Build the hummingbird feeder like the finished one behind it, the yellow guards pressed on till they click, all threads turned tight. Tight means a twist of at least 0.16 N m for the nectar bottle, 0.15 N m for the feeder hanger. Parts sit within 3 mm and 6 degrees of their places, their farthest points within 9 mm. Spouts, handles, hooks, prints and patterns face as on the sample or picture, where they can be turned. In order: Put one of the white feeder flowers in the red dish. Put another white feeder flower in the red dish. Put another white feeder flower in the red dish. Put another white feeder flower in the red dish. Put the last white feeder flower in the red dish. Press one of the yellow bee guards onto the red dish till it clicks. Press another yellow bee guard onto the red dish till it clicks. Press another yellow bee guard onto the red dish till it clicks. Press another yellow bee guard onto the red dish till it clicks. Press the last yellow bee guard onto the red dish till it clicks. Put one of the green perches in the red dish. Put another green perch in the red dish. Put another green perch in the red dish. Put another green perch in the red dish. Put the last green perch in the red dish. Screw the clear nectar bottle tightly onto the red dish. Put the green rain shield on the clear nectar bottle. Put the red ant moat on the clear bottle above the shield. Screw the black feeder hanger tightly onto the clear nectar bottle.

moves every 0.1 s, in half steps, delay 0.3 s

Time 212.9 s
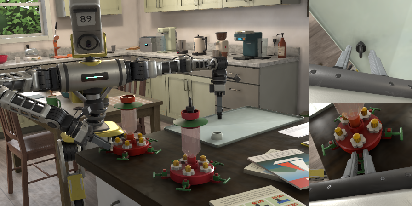C513 R449616580581558512515500401015e339555583 L565613678499600501488500401042e530565741

hold
hold
L500500500500500500471
hold
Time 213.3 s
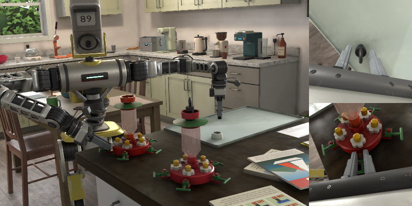C513 R449616580581558512515500401015e339555583 L565616678499600501488500401042e529564741

hold
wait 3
L499484498
L495466494500498500500e504508495
L479450479500494500500
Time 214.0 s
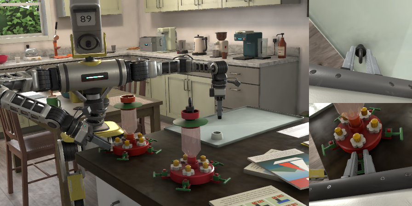C513 R449616580581558512515500401015e339555583 L565616678499600501488501401024e529564741

L461442463500490500500
L445448448500490500500
L436456436500490500500
L431462431499488502500
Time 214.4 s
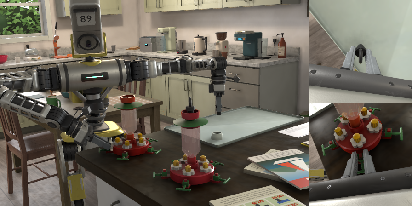C513 R449616580581558512515500401015e339555583 L562608675500600500491500400024e531565739

L429464430499488502500
L431464433501488502500
L431464431499488502500
L429464430500488500500
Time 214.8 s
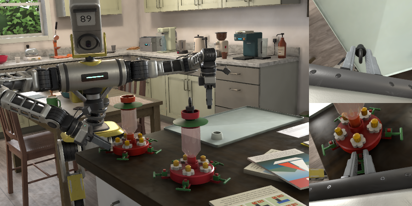C513 R449616580581558512515500401015e339555583 L548598661500600500500500400024e538562728

L429464430500488500500
L431464431499488502500
L431464431499488502500e514470406
L431464431499488502500e506466404
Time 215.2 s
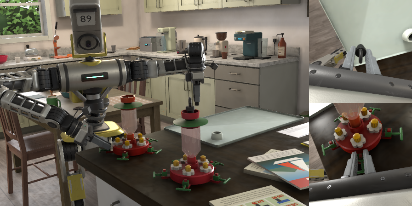C513 R449616580581558512515500401015e339555583 L532590646500600501508501400024e546559710

L431464431500488500500
L429464430500488500500
L429464430499488502500e479448410
L429464432499490502500e469430424
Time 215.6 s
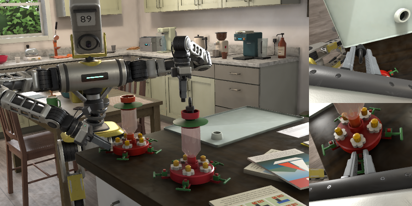C513 R449616580581558512515500401015e339556583 L517582631499600500517501401024e547552688

L431464431500488500500e461426430
L431464431498488499500e451428433
L431464431498488501500e445436435
L431464431499490502500e438442437
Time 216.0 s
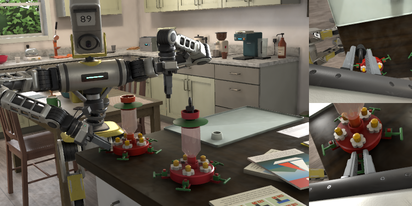C513 R449616580581558512515500401015e339555583 L501574616499600501526501403024e541538669

L431464431499490502500e431446439
L429464430498488499500
L431468431498488499500
L436480436499490502500
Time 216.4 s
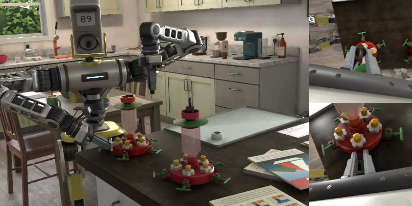C513 R449616580581558512515500401015e339555583 L486566600499600501534501406024e527525655

L444496445499492502500
L465514464498494499500
L484526483498494499500
L495518494
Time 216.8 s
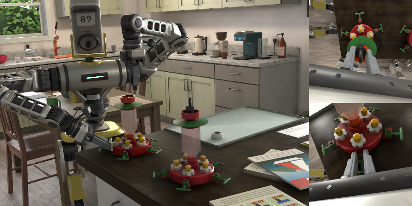C513 R449616580581558512515500401015e339555583 L471560586499600501542501409024e511521642

hold
hold
hold
hold
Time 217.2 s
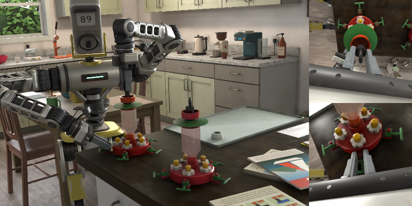C513 R449616580581558512515500401015e339556583 L468564582499600500545500411024e510522640

hold
L502508501
L502514501
L502518501
L500516500
L499510502
hold
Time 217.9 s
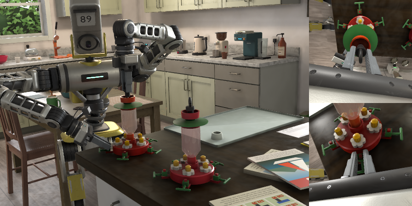C513 R449616580581558512515500401015e339555583 L468566582499600500545500411024e511523640

L500504500502502501500
hold
hold
L502504501500544500500
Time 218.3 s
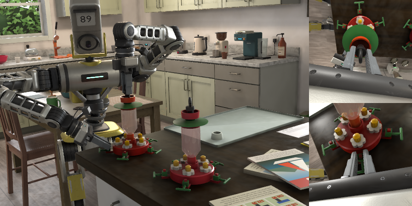C513 R449616580581558512515500401015e339555583 L468567582499600499545500410024e511523640

L502504501500590500500
L500504500500606500500
L500504500498606499500
L500504500498608501500
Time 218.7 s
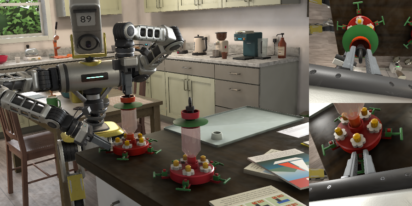C513 R449616580581558512515500401015e339555583 L468567582499600500523500403024e512525639

L501504498498608501500
L501504498498608501500
L501504498496608501500
L501504498496608501500e507512498
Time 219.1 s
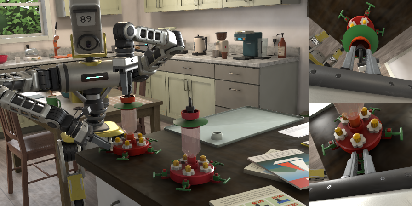C513 R449616580581558512515500401015e339555583 L468567583499600501446500416024e513529637

L501502498498608501500e501496502
L501502498498608501500
L499502498498608501500e504508499
L498502499498606501500e501496502
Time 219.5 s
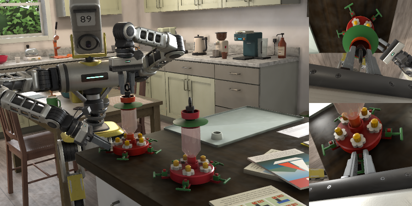C513 R449616580581558512515500401015e339555583 L468567583499600501402499481024e513531636

L498502499498606501500
L498502499498608501500e502508499
L501502498499608502500e499496502
L500502500499606502500
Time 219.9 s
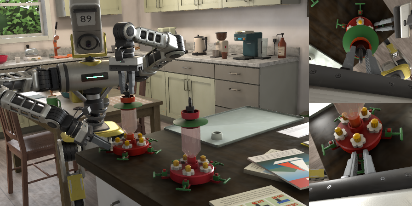C513 R449616580581558512515500401015e339555583 L468567583499600500418499557024e513531636

L498502499498606501500
L498500499498606501500e499496502
L498500499498606499500
L498500499496606501500e502504499
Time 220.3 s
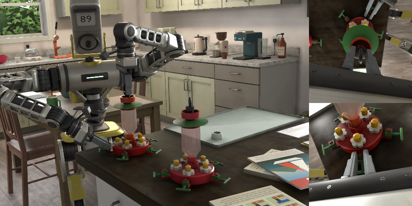C513 R449616580581558512515500401015e339555583 L468567582499600500485499599024e513532636

L500500500498606501500e501496502
L500500500498606501500
L500500500498608501500e502506499
L499500498498608501500e501494504
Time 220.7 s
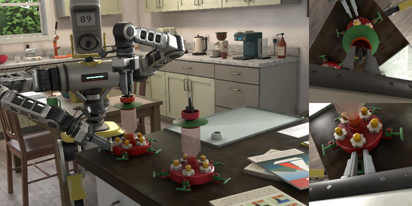C513 R449616580581558512515500401015e339555583 L468567582499600501561500579024e513531636

L498500499497606503500
L500500500497606503500
L500500500498600501500e503510497
L500500500498562501500
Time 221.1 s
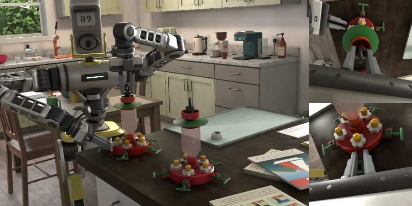C513 R449616580581558512515500401015e339555583 L468567582499600501599500511024e513531636

hold
hold
hold
L500500500502500501518
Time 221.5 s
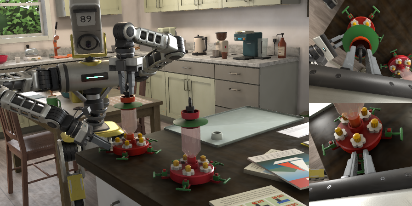C513 R449616580581558512515500401015e339555583 L468567582499600500589501455024e513533636

hold
hold
hold
L500500500500476500500
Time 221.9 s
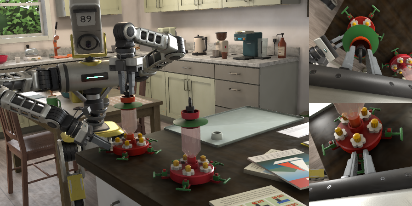C513 R449616580581558512515500401015e339555583 L468567582499600500589501455042e513533635

L500500500500434500500
L500500500502404501500
L500500500502394501500
L500500500502394501500e497480510
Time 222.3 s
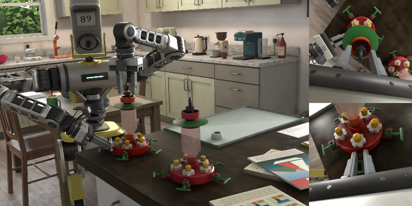C513 R449616580581558512515500401015e339555583 L468567582499600500597501476042e513532636

L500498500502394501500
L500500500502392501500
L500500500502394499500
L500500500502394499500e495478511
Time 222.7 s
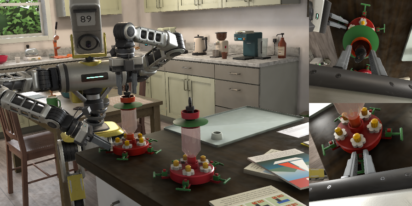C513 R449616580581558512515500401015e339555583 L468567582498600500585501553042e513529637

L500500500502394501500
L500500500502394501500
L500500500502394501500
L500500500502394501500
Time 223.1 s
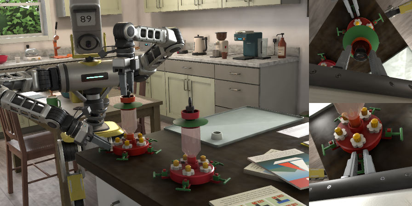C513 R449616580581558512515500401015e339555583 L468567582499600500520500598042e512525639

L500500500502394501500e490476512
L500500500502394499500
L500500500502392499500
L500500500502392501500
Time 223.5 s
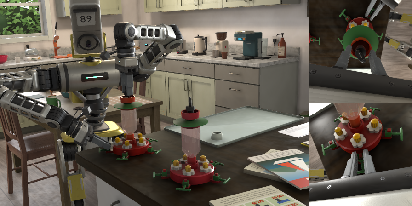C513 R449616580581558512515500401015e339555583 L468567582498600500443499582042e510521641

L500500500500394500500e487476515
L499500502502394501500
L499498502502394501500
L501500498502418499500
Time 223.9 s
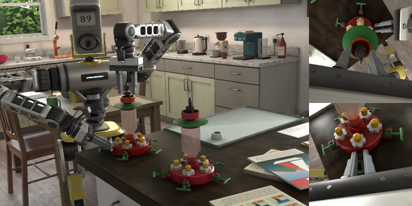C513 R449616580581558512515500401015e339555583 L468567582498600500401498515042e507516643

L501500498501462498500
L500500500500490500500
hold
L500500500500500500460
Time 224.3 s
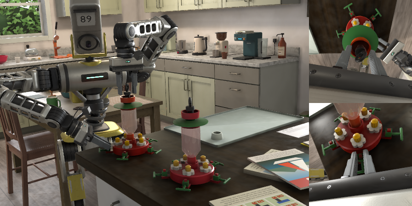C513 R449616580581558512515500401015e339555583 L468567582499600500409499459042e505513645

L500500500500502500460
L500500500500502500463
hold
L500500500500524500500
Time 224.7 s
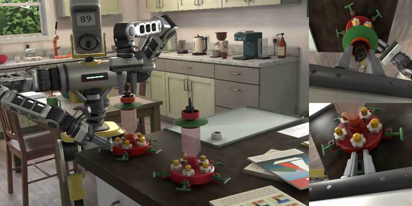C513 R449616580581558512515500401015e339555583 L468567582499600500409499459024e505513645

L500500500498568499500
L500500500498598499500e513516491
L500500500498608501500
L500500500498608501500
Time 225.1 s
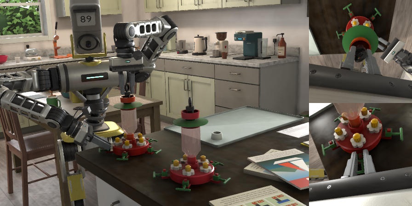C513 R449616580581558512515500401015e339555583 L468567582499600500402499481023e506514644

L500500500498608499500
L500500500498608499500e509518490
L500500500498608501500
L500500500498608501500
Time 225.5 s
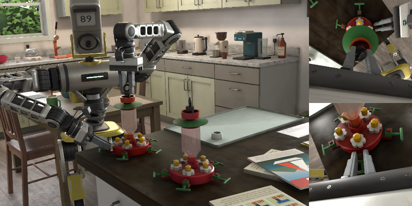C513 R449616580581558512515500401015e339555583 L468567582499600500419499559023e509519642

L500500500498608499500
L500500500496608499500e504516493
L500500500496610501500
L500500500496610501500
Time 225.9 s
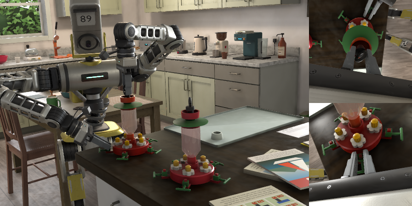C513 R449616580581558512515500401015e339555583 L468567583498600501488499599023e511524639

L499502498498608501500
L499502498498608501500e504514493
L498502499498608501500
L500500500498608501500
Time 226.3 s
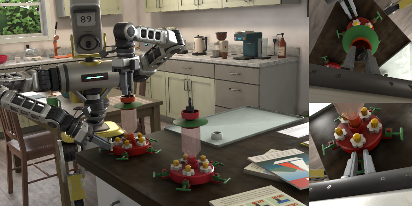C513 R449616580581558512515500401015e339555583 L468567583499600501565500576023e512528638

L500500500498610501500
L500500500498610501500
L500500500498608501500e503512497
L500500500499584502500
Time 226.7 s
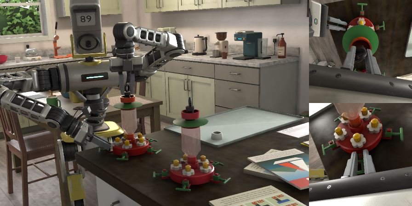C513 R449616580581558512515500401015e339555583 L468567582499600500600501504023e513531636

L499500502499540502500
L499500502500510500500
hold
hold
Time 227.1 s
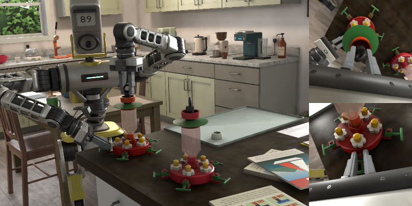C513 R449616580581558512515500401015e339556583 L468567582499600500586501448023e513534635

L500500500
L500500500500500500518
hold
hold
hold
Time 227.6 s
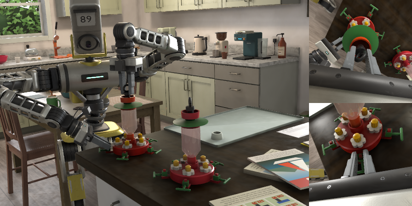C513 R449616580581558512515500401015e339556583 L468567582499600500585501448029e513534635

L500500500502492501500
L500500500502454501500
L500500500502414501500
L500500500502396501500
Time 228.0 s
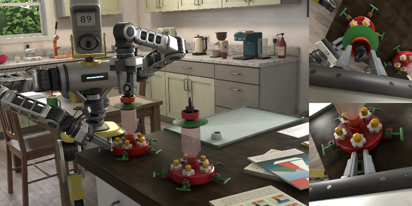C513 R449616580581558512515500401015e339556583 L468567582499600500587501450041e513533635

L500500500502392501500e499480510
L500500500502392501500
L500500500502392499500
L500500500502390499500
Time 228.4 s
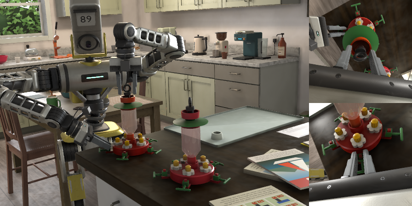C513 R449616580581558512515500401015e339556583 L468568582498600500598502520041e513531637

L500500500502390501500
L500500500500392500500e496478511
L500500500500392500500
L500500500502392501500
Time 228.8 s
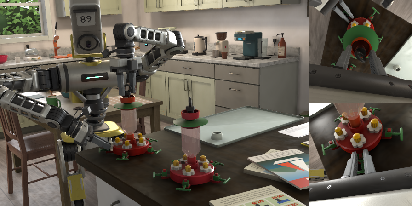C513 R449616580581558512515500401015e339555583 L468568582499600501552500586041e512527638

L500500500502392501500
L500500500502392501500e490476512
L500500500502392501500
L500498500502392501500
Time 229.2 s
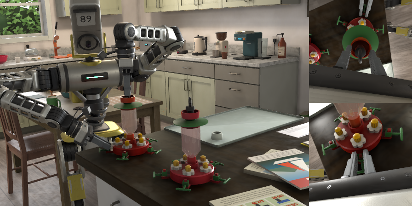C513 R449616580581558512515500401015e339555583 L468568582499600500473500596041e511523640

L500500500502392501500
L500500500502392501500
L500500500502392499500e482474511
L500500500502392499500
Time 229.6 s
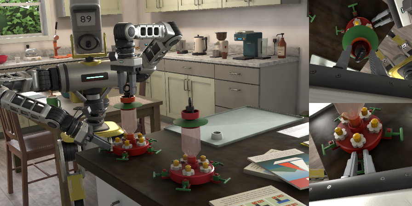C513 R449616580581558512515500401015e339555583 L468568582498600500411498546041e509518642

L500500500502392501500
L500500500502390501500
L500500500502392501500e478474512
L500500500502392501500
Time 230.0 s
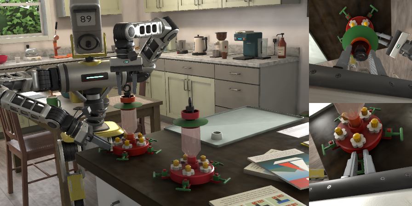C513 R449616580581558512515500401015e339555583 L468568582499600500406499466041e506513645

L500498500502392501500
L500500500502392499500
L500500500502392499500e486490504
L500500500502392501500e500500500
